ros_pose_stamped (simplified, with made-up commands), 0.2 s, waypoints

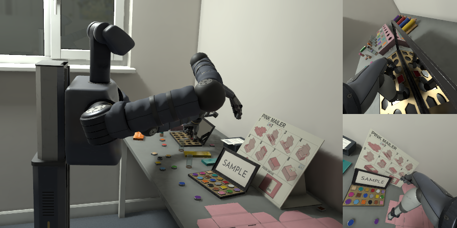R 508 36 318, 0 0 -100, 100 0 0, 96, tips 15 -12 123, 21 106 124, 4 106 125, -13 107 122, -28 104 102. L 530 670 11, 0 3 -100, 15 -99 -3, 20, tips 16 -22 107, 17 -71 108, 6 -43 74, -10 -41 65, -21 -39 59. Base. Camera 124 -1328 659, 13 96 -24, 99 -12 6
right_pose: {position: {x: 0.5078, y: 0.0358, z: 0.3178}, orientation: {x: 0.707, y: 0.707, z: 0.000, w: 0.000}}
right_gripper: {position: 0.0960}
right_thumb: {thumb_x: 0.0149, thumb_y: -0.0120, thumb_z: 0.1231}
right_index: {index_x: 0.0211, index_y: 0.1056, index_z: 0.1242}
right_middle: {middle_x: 0.0039, middle_y: 0.1063, middle_z: 0.1253}
right_ring: {ring_x: -0.0126, ring_y: 0.1067, ring_z: 0.1216}
right_little: {little_x: -0.0282, little_y: 0.1043, little_z: 0.1022}
left_pose: {position: {x: 0.5304, y: 0.6700, z: 0.0107}, orientation: {x: -0.997, y: -0.078, z: 0.001, w: 0.016}}
left_gripper: {position: 0.0197}
left_thumb: {thumb_x: 0.0165, thumb_y: -0.0223, thumb_z: 0.1068}
left_index: {index_x: 0.0168, index_y: -0.0708, index_z: 0.1077}
left_middle: {middle_x: 0.0061, middle_y: -0.0434, middle_z: 0.0737}
left_ring: {ring_x: -0.0096, ring_y: -0.0408, ring_z: 0.0651}
left_little: {little_x: -0.0212, little_y: -0.0394, little_z: 0.0588}
base: {forward: 0.0000, left: 0.0000, turn_left: 0.000}

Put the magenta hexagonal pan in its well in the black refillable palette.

right_pose: {position: {x: 0.5076, y: 0.0357, z: 0.3180}, orientation: {x: 0.707, y: 0.707, z: 0.000, w: 0.000}}
left_pose: {position: {x: 0.5299, y: 0.6703, z: 0.0186}, orientation: {x: -0.997, y: -0.077, z: 0.001, w: 0.016}}
left_gripper: {position: 0.0198}
left_thumb: {thumb_x: 0.0169, thumb_y: -0.0224, thumb_z: 0.1071}
left_index: {index_x: 0.0165, index_y: -0.0707, index_z: 0.1077}
left_middle: {middle_x: 0.0061, middle_y: -0.0434, middle_z: 0.0741}
left_ring: {ring_x: -0.0096, ring_y: -0.0398, ring_z: 0.0657}
left_little: {little_x: -0.0210, little_y: -0.0395, little_z: 0.0589}
